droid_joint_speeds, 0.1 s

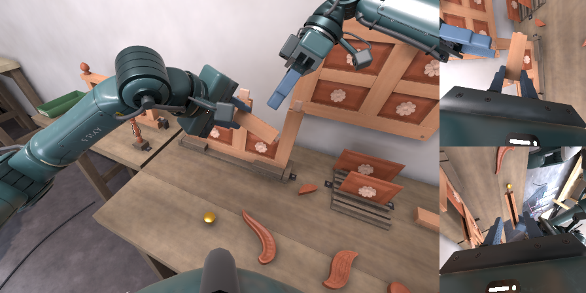R joints 103 38 -86 80 -47 93 158, 463 -111 307, -30 51 -81, -87 21 45, 44. L joints 66 26 -52 121 -123 74 -67, 454 -40 279, 48 -67 -57, -28 51 -82, 31. Torso joints 346. Base. Head 0 42. Camera 113 0 500, 74 0 -67, 0 -100 0

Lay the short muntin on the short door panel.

[-0.07, 0.15, -0.05, 0.36, -0.11, -0.26, 0.15, 0.60, 0.00, 0.00, 0.00, 0.00, 0.00, 0.00, 0.00, 1.00, 0.000, 0.000, 0.000, 0.00, 0.00, 0.00]
